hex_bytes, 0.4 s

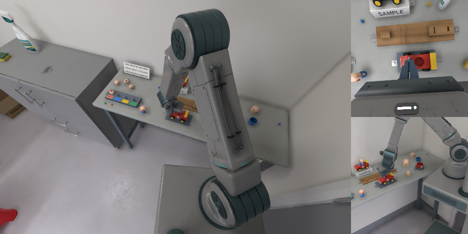R -3 709 512, 14 91 39, 94 0 -34, 3. Base. Camera 789, 0 84 54, 100 0 0

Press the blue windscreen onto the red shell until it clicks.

7E080B8637EF806806FFF800800800
